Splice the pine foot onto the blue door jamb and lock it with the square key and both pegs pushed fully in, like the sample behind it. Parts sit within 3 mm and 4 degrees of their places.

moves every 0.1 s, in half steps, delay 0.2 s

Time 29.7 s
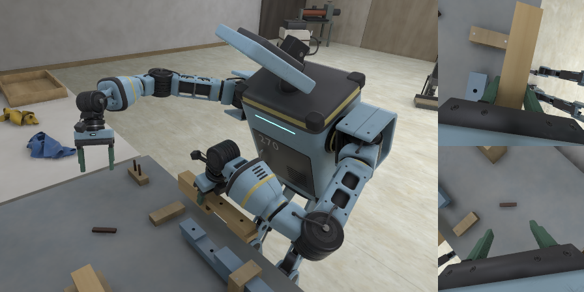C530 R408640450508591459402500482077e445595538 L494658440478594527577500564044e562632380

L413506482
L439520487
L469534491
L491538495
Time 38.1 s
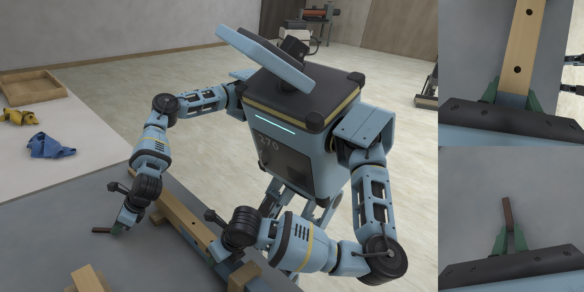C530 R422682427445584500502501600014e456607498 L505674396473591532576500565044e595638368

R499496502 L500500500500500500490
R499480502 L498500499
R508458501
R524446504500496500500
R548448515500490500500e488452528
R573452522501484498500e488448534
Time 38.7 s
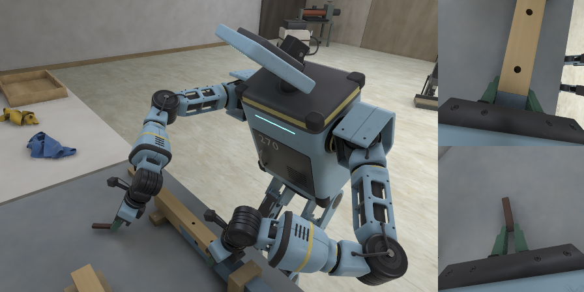C530 R424676428445584500501501600014e456605499 L505674396473591532576500565044e595638368

R590456527501480498500
R598458528501478498500
R598460528500478500500
R597460526500480500500
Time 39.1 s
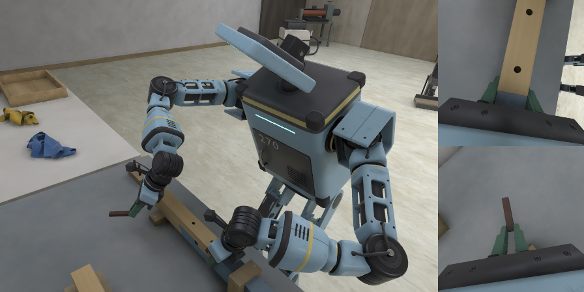C530 R440666433446584493489501599014e453595506 L505674396472591532576500565044e595638368

R602464519503478499500e506464502
R606470512503476499500e513466488
R608478502501474498500e518476472
R610484488500474500500
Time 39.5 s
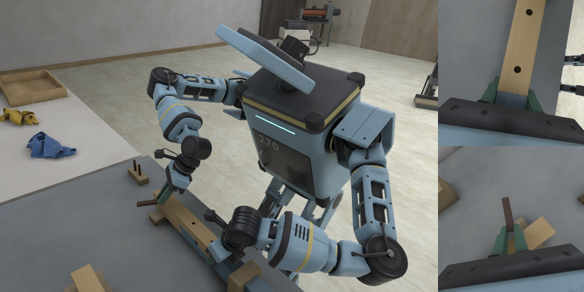C530 R461658438448584484472500596014e453587509 L505674396472591532576500565044e595638368

R611500480501472498500
R609506468501472498500
R604510464500472500500e540502434
R598512462500472500500e544504435
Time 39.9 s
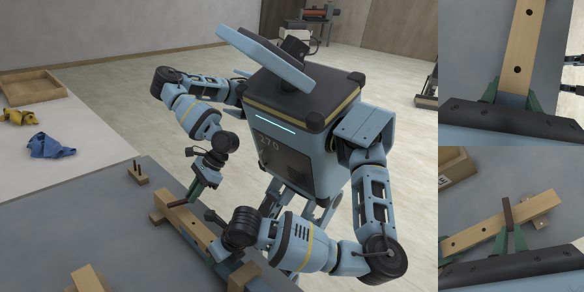C530 R485656436452584474453500588014e458584501 L505674396472591532576500565044e595638368

R582510467498476499500e537506449
R559508478499484497500e527506465
R532502488501492498500
R512502496500496500500
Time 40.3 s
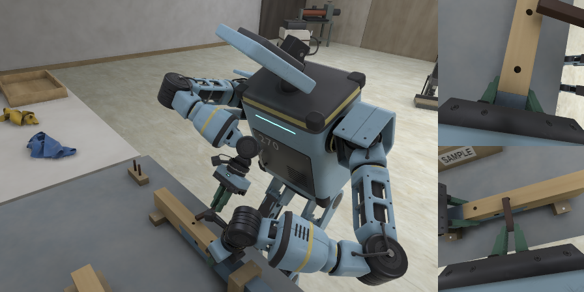C530 R504658429457584466438500578014e467585488 L505674396472591532576500565044e595638368

hold
hold
hold
hold
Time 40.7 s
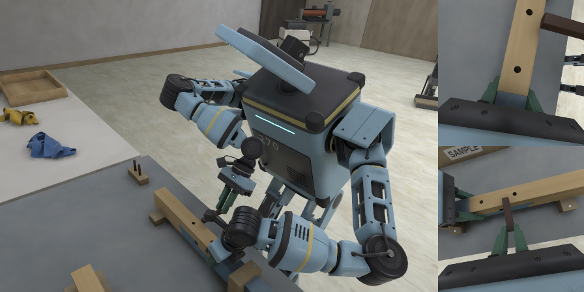C530 R507658428458584465436500577014e469585485 L505674396472591532576500565044e595638368

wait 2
R514508496
R527516495
R532532494502500501500
R525544494
R513548494
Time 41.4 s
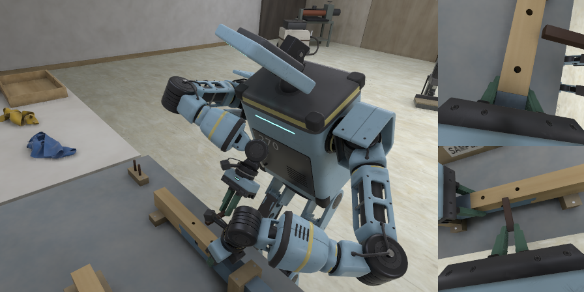C530 R511660427458584465436500577014e471587483 L505674396473591532576500565044e595638368

R500542494
R492524493
R488508492
R488502492
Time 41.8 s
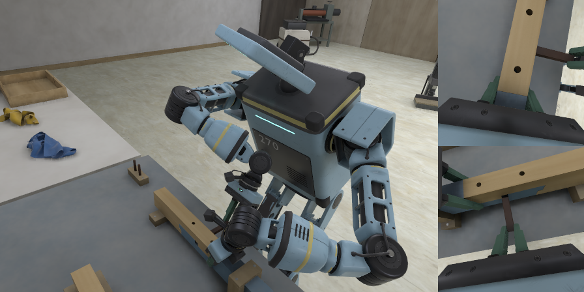C530 R513670426458584466436500577014e474593478 L505674396473591532576500565044e595638368

R490500492
hold
R494500494
hold
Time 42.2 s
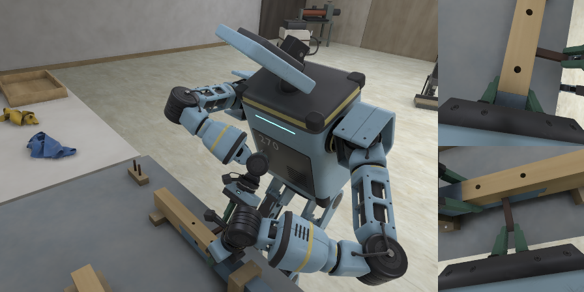C530 R512670425459584466436500577014e473594479 L505674396473591532576500565044e595638368

hold
R489500494
R480500484e496494505
R475500481
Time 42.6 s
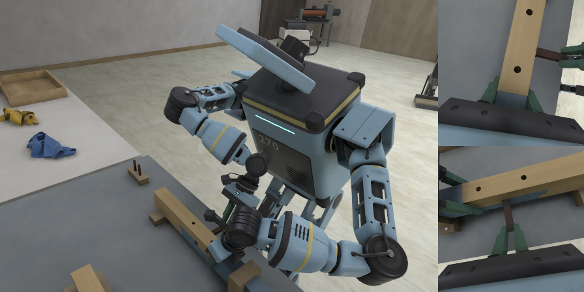C530 R511670424458584465436500577014e473594479 L505674396473591532576500565044e595638368

R473500480
R471500479
R472500477
R477500481
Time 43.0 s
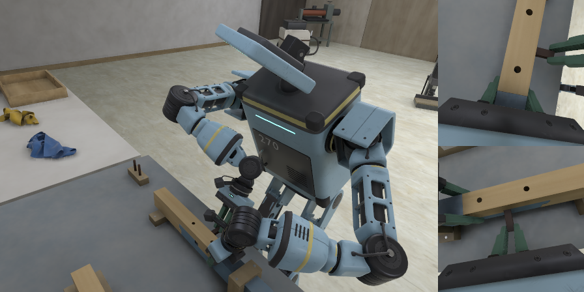C530 R505670419458584465436500577014e472593480 L505674396473591532576500565044e595638368

R481500487
R486500491
R490502492
R493502495
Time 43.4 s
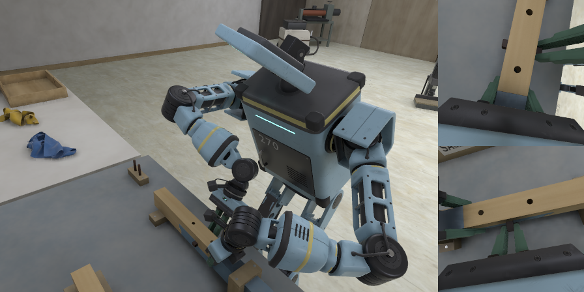C530 R501670416459584465436500577014e470594481 L505674396473591532576500565044e595638368

hold
hold
R498500499
hold
R496500499
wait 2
R499500502
hold
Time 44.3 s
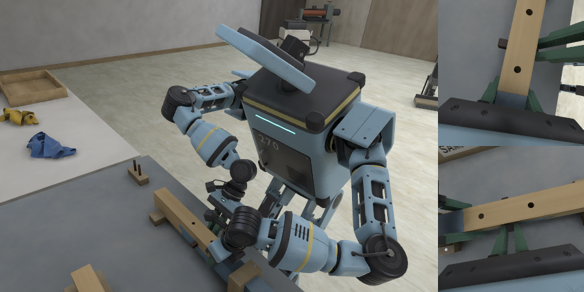C530 R500670415458584465436500577014e470594481 L505674396473591532576500565044e595638368

R501500503
hold
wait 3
R499500502500500500516
hold
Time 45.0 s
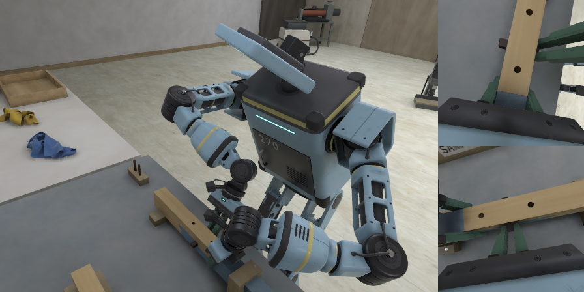C530 R500670415458584465436500577014e470594481 L505674396473591532576500565044e595638368

hold
hold
R504494501
R510482508
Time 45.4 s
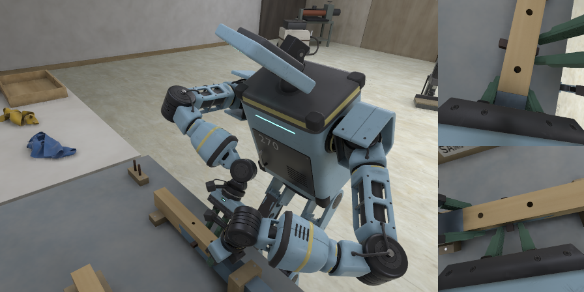C530 R500670415458584465436500577030e470594482 L505674396473591532576500565044e595638368

R505472523e496470511
R486464540503504499500e479466531
R462464554503506497500e460470554
R442468569504508495500e449472573
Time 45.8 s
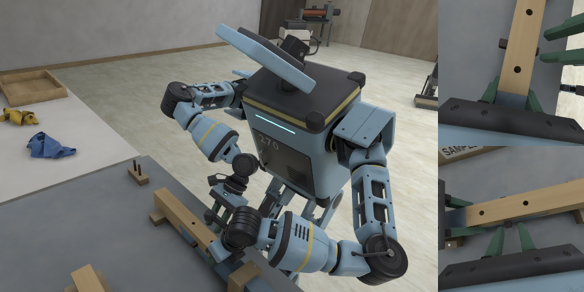C530 R501666419458584465436500577030e470591482 L505674396473591532576500565044e595638368

R432470573505508493500e446474587
R429474575505508493500e448482594
R428472572504508495500e457480599
R429476575505508493500e461484605
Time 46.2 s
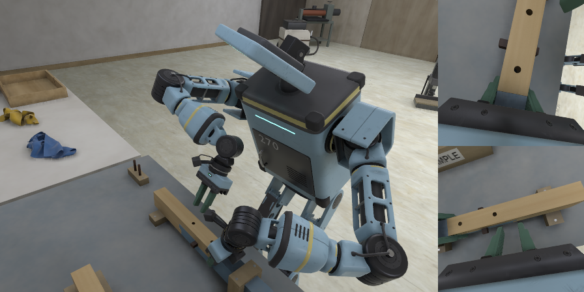C530 R487658435460587470441501581030e457584502 L505674396472591532576500565044e595638368

R429480575505508493500e467492607
R428484577505508493500e474496610
R428488577504508495500e483496609
R428494578504510495500
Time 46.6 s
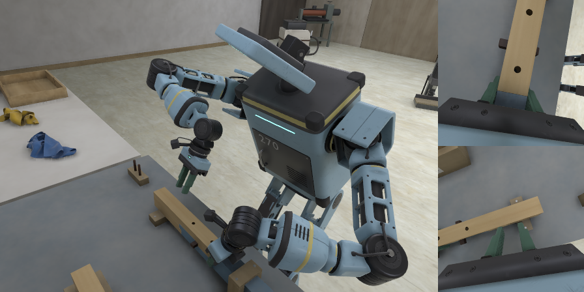C530 R473654449463589474445501584030e451582520 L505674396472590532576500565044e595638368

R427496576506510496500
R426502578506508494500
R428508578505508493500e507522600
R428512578505508493500e513520596
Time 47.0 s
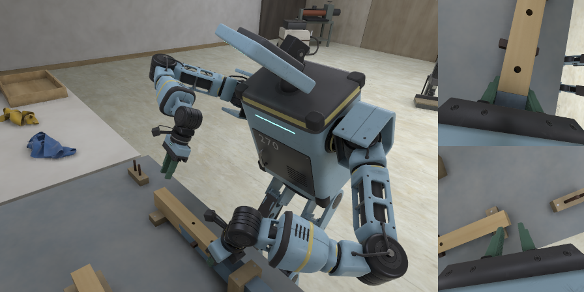C530 R456652468466592480451501587030e448585549 L505674396472590532576500565044e595638368

R428514577504508495500e517526584
R429518575504508495500e519530579
R430518573504508495500e521526567
R433516570504508495500
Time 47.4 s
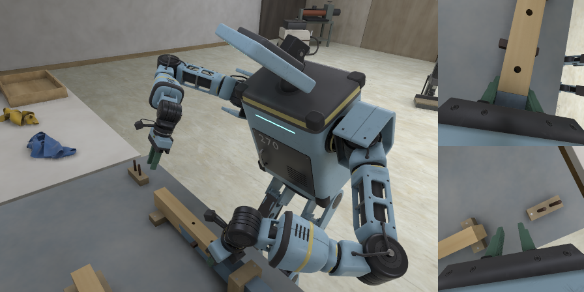C530 R442655482469593484456501590030e450589564 L505674396472590533576500565044e595638368

R447514560504508495500
R462510542503506497500
R477506522
R490502509
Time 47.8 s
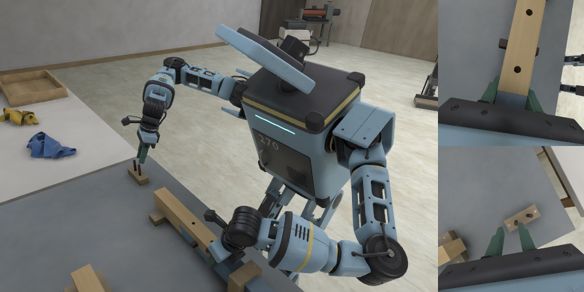C530 R429658496472595487461501592030e454594577 L505674396472590533576500565044e595638368

hold
hold
R501500498
hold
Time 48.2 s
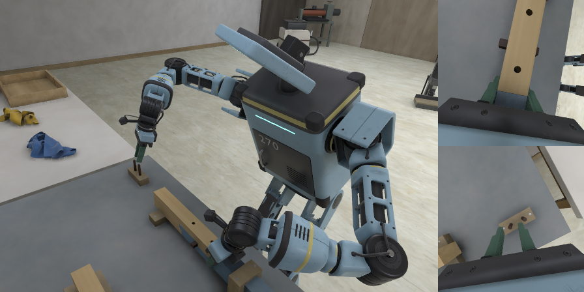C530 R427659498472595488461500592030e455595580 L505674396472590533576500565044e595638368

hold
hold
R501510496
R504522495
R504530495
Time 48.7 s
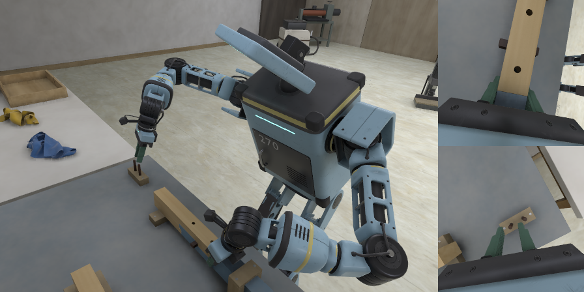C530 R427659497471595488461500592030e455595579 L505674396472590533576500565044e595638368

R503532497
R500528500
R500524500
R500514500
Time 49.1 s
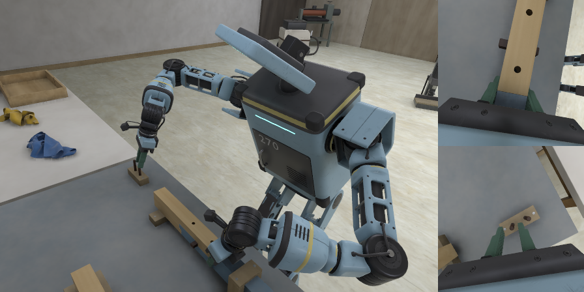C530 R428665497471595488461500592030e454597578 L505674396472590533576500565044e595638368

hold
hold
hold
R498500499500500500470
hold
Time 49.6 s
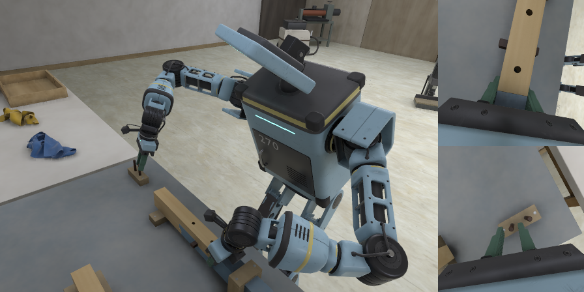C530 R428667497471595488461500592030e454598578 L505674396472590533576500565044e595638368

hold
hold
hold
hold
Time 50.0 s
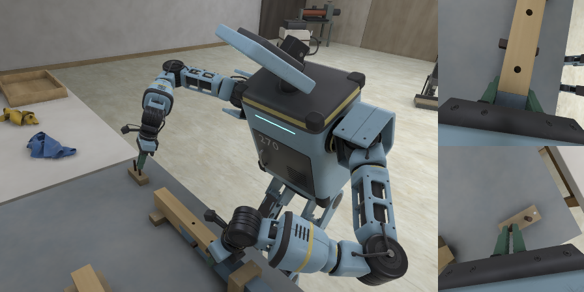C530 R428667497471595488461500592009e454598577 L505674396472590533576500565044e595638368

R500494500
R500480500e501490503
R501466498e503486503
R501458496e505486504
R509448486501496498500e501482498
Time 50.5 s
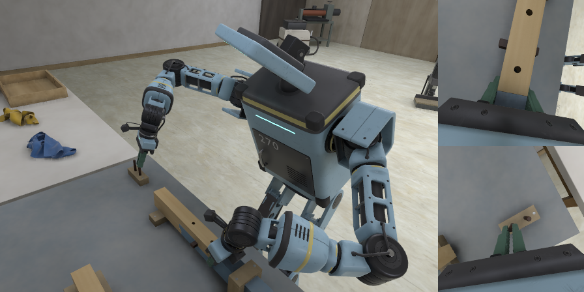C530 R428664497471595488461500592008e454597578 L505674396472590533576500565044e595638368

R518436472501492498500e496476486
R527426459500488500500e494464475
R537426449500486500500
R545436438500482500500
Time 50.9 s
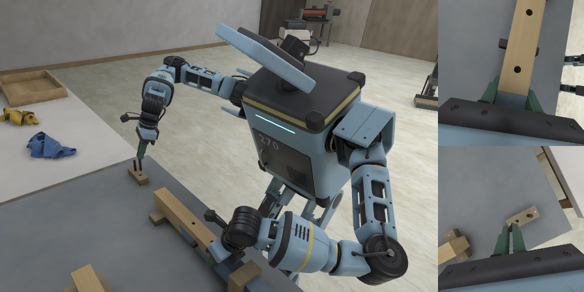C530 R431652493472595487458500591008e454593577 L505674396472590533576500565044e595638368

R551458427500478500500
R556478418500474500500
R562492416501472498500e486470425
R562500414498472499500e490472420
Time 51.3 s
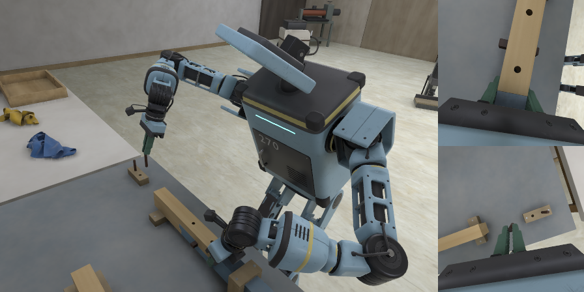C530 R442640479474595483445500583008e452585567 L505674396472590532576500565044e595638368

R562502416498472499500e494478415
R562502416500472500500e496482414
R562500414500472500500e500484415
R564500414498472499500
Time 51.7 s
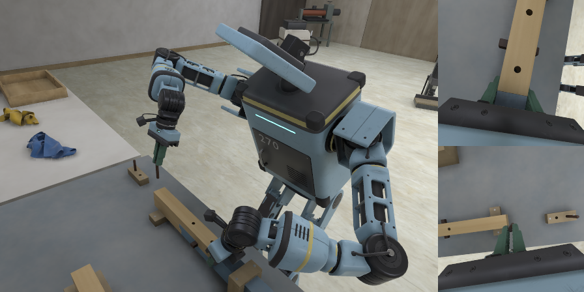C530 R455640461478595478429499570008e449579549 L505674396472590532576500565044e595638368

R563500416498472499500
R562500416500472500500
R562500416500474500500e521492412
R560506419498474499500
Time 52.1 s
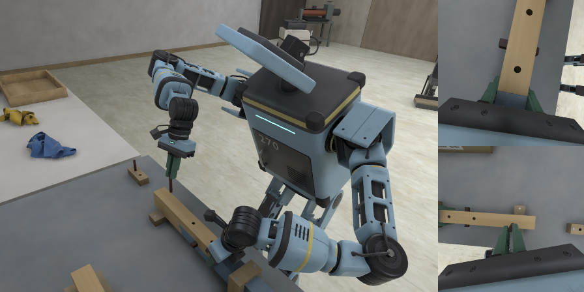C530 R469640443483595474416499554008e450577530 L505674396472591532576500565044e595638368

R556514424498476499500
R545520439500480500500
R531518460500486500500
R516512478498492499500
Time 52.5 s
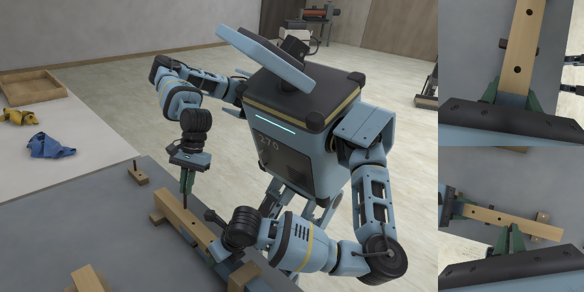C530 R482642426488595472407499537008e455577512 L505674396473591532576500565044e595638368

hold
hold
R500500500
hold
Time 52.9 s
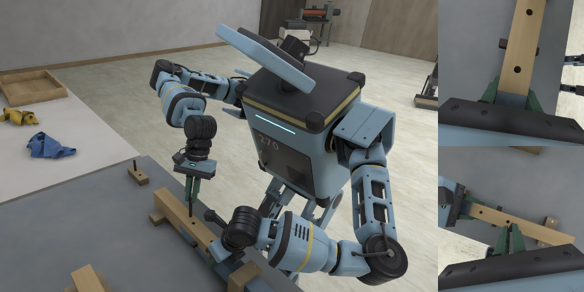C530 R485644422490595471405500532008e457579506 L505674396473591532576500565044e595638368

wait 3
R505504493
R508508488
R510512484
R509512486
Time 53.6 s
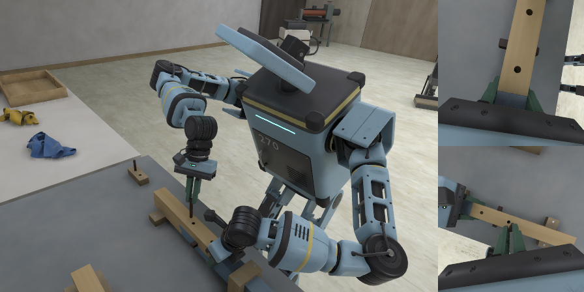C530 R486644421490595471405500532008e457579505 L505674396473591532576500565044e595638368

R505514491
R501514496
R500512500
R500512500
